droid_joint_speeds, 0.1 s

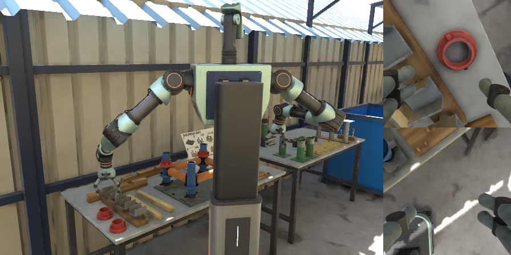R joints -14 57 122 47 -78 117, 420 -388 320, 30 0 -96, 0 -100 0, 73, tips 0 -46 145, 12 45 147, -12 45 147. L joints -15 49 73 54 -64 -104, 308 567 118, 0 -1 -100, 0 100 -1, 75, tips 0 47 145, 12 -46 146, -12 -46 147. Torso joints 873. Base. Camera -1304 357 827, 97 -14 -22, -14 -99 1

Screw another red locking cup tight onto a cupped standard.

[0.00, 0.00, -0.01, 0.00, 0.00, -0.01, 0.42, 0.000, 0.000, 0.000, 0.000, 0.000, 0.000, 0.000, 0.000, 0.000, 0.25, -0.21, -0.57, -0.06, 0.14, -0.34, 0.40, 0.000, 0.000, 0.000, 0.000, 0.000, 0.000, 0.000, 0.000, 0.000, 0.000, 0.000, 0.000, 0.00]
